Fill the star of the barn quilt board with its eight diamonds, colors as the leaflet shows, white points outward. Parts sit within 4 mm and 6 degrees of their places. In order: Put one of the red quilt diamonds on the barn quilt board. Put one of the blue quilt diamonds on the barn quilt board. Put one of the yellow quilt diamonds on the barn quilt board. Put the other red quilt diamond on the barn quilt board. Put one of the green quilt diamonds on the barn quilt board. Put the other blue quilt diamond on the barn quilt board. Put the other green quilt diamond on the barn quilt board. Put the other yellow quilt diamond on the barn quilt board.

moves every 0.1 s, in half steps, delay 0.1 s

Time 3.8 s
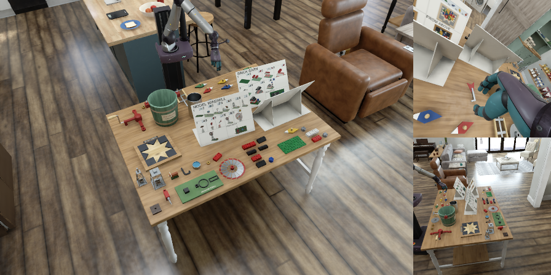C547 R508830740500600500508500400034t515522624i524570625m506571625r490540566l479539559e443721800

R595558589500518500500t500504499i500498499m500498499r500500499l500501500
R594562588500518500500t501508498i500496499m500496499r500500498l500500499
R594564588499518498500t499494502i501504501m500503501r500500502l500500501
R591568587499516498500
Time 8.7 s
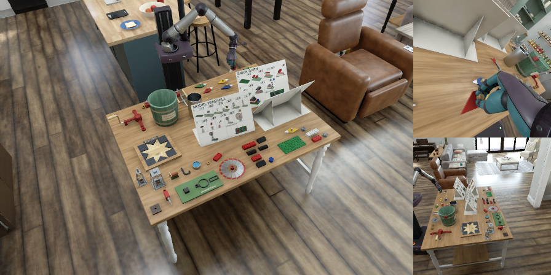C547 R538859788501600500478500403006t514537625i524557626m506558625r490540564l479539558e477746817

R475488509
hold
hold
hold
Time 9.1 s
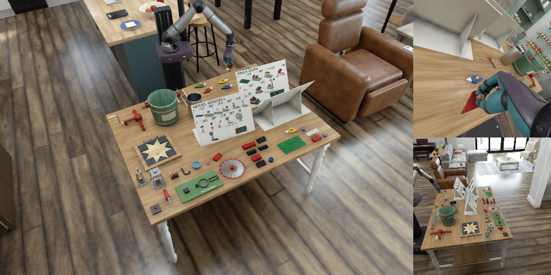C547 R532857790500600499478500403006t514537625i524557626m506558625r490540564l479539558e473742818

hold
B506496500
B516490500
B527483500
R496500493502500499500 B537477500
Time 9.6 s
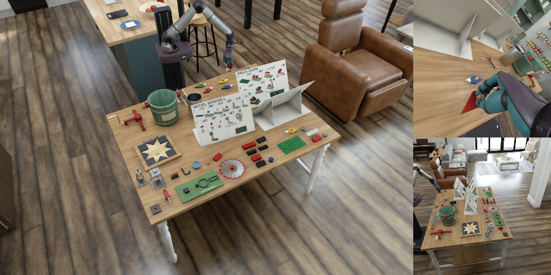C547 R532857788500600499478499403006t514537625i524557626m506558625r490540564l479539558e472742814

R497500495 B545472500
B551469500
B554467500
B555466500
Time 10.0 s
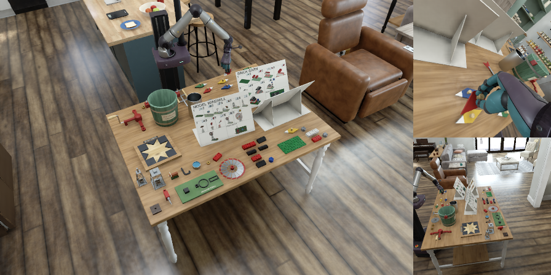C547 R526856766500600500477500403006t514537625i524557626m506558625r490540564l479539558e467742794

B553467500
B549469500
B543473500
B535478500
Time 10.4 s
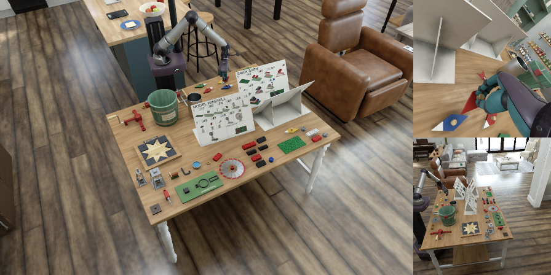C547 R519857740500600500478500403006t514537625i524557626m506558625r490540564l479539558e460742768

B526485500
B514492500
hold
hold
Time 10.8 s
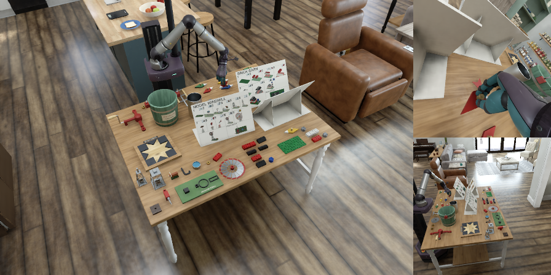C547 R516857727500600500478500403006t514537625i524557626m506558625r490540564l479539558e457742755

hold
hold
hold
hold
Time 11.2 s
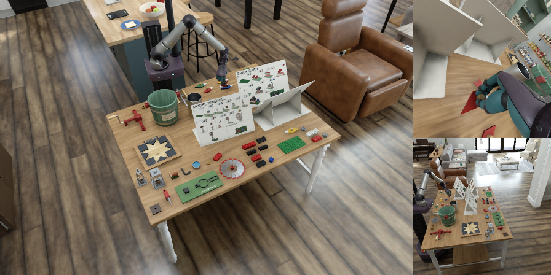C547 R516857728500600500478500403006t514537625i524557626m506558625r490540564l479539558e457742755

hold
R492494490
R485488476
R470476450
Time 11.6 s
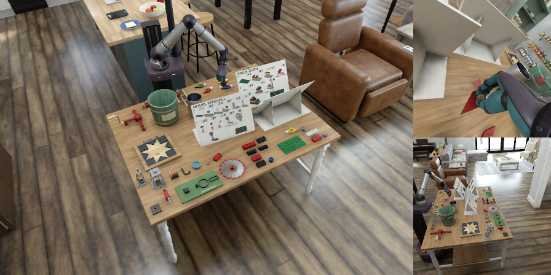C547 R516856727500600500478500403006t514537625i524557626m506558625r490540564l479539558e457742755

R456466428
R444456405
R437452393
R433450386
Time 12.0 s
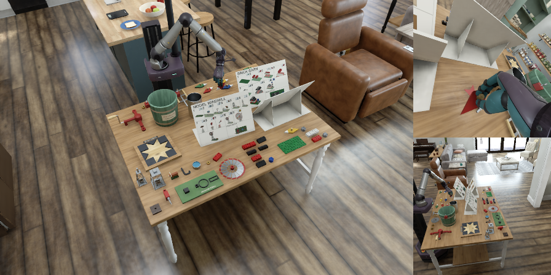C547 R509851715500600500478500403006t514537625i524557626m506558625r490540564l479539558e452737751

R431448383
R428448382
R427450383502500499500
R425452384
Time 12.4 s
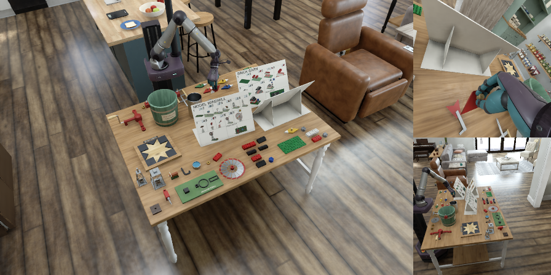C547 R498843695500600500478500403006t514537625i524557626m506558625r490540564l479539558e442729744

R423454385501502497500
R417460386501502497500
R412466389503502496500
R405474393503500496500
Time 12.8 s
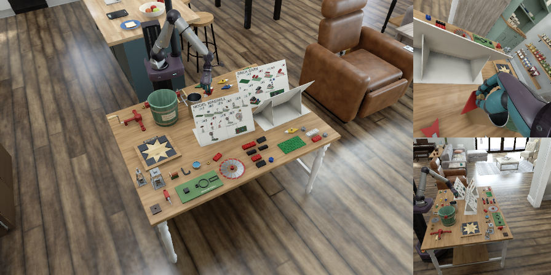C547 R485835675502600502477502403006t514537625i524557626m506558625r490540564l479539558e433724738

R398484396503500496500
R391498405504500495500
R385508410504502495500
R380518415504502495500
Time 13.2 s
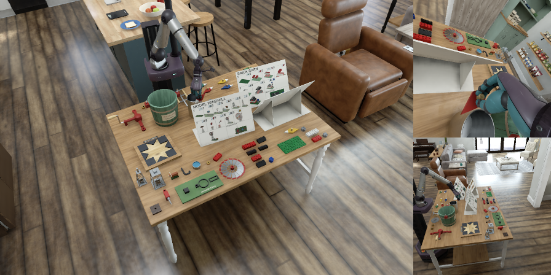C547 R469833658504600504477505403006t514537625i524557626m506558625r490540564l479539558e425722732

R381528417504500495500
R384536418503500494500
R388540416503500494500
R391542414503500494500
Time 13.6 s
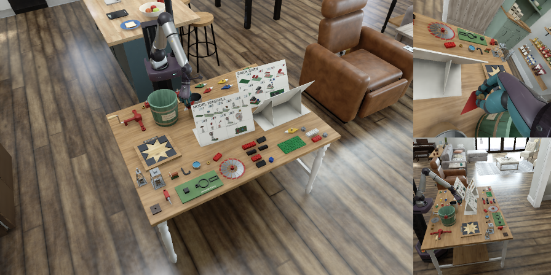C547 R449839644507600507477509403006t514537625i524557626m506558625r490540564l479539558e420722725

R394544410e455528410
R396548406503500496500e445534405
R400548404503500496500e437542402
R403548403503500496500e432548405
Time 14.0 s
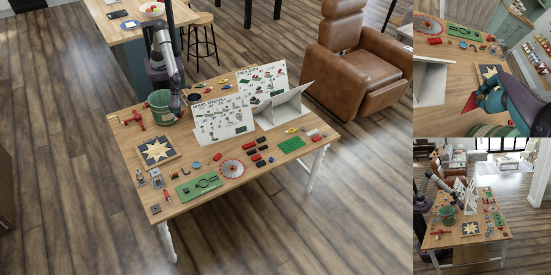C547 R432846628509599509477511403006t514537625i524557626m506558625r490540564l479539558e414726710

R404546400503500496500e427554408
R406546399503500496500
R407544396
R407544396501500497500
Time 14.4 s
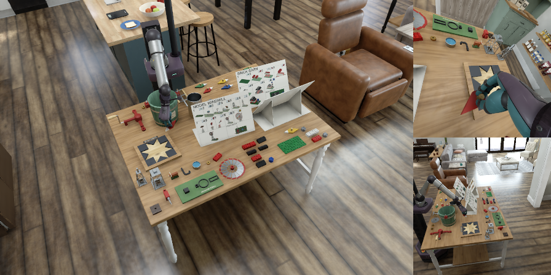C547 R419854613510599512478514403006t514537625i524557626m506558625r490540564l479539558e402735694

R408542395
R409542397
R411540396499500498500
R413542399
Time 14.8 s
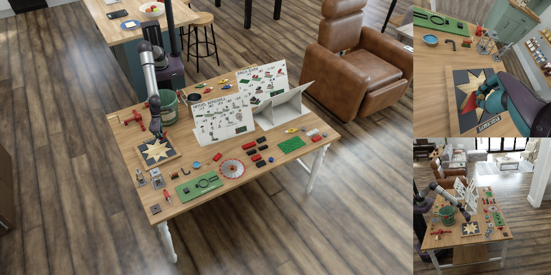C547 R402862593512599513478515404006t514537625i524557626m506558625r490540564l479539558e388748682

R417542402
R427542417
R442540431
R460534456
